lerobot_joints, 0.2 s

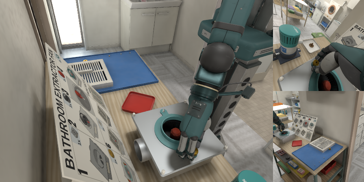R joints -36 45 95 1 19, 574 398 101, -6 19 -98, 94 35 1, 28, tips 14 25 125, 21 68 125, 4 68 125. Torso joints 713. Base. Camera 837 544 496, -38 -67 -64, -89 45 5
{"j1.pos": -35.5, "j2.pos": 45.3, "j3.pos": 94.8, "j4.pos": 0.9, "j5.pos": 18.6, "grip.pos": 29, "thumb_x.pos": 14.0, "thumb_y.pos": 24.9, "thumb_z.pos": 124.8, "index_x.pos": 21.3, "index_y.pos": 67.7, "index_z.pos": 125.4, "middle_x.pos": 4.5, "middle_y.pos": 67.8, "middle_z.pos": 125.4, "t1.pos": 713.2, "forward.pos": 0.0, "left.pos": 0.0, "turn_left.pos": 0.0}

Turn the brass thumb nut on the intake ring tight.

{"j1.pos": -37.1, "j2.pos": 45.4, "j3.pos": 93.5, "j4.pos": 1.8, "j5.pos": -8.4, "grip.pos": 29, "thumb_x.pos": 14.5, "thumb_y.pos": 25.2, "thumb_z.pos": 124.8, "index_x.pos": 21.3, "index_y.pos": 68.1, "index_z.pos": 125.4, "middle_x.pos": 4.5, "middle_y.pos": 68.2, "middle_z.pos": 125.2, "t1.pos": 713.2, "forward.pos": 0.0, "left.pos": 0.0, "turn_left.pos": 0.0}
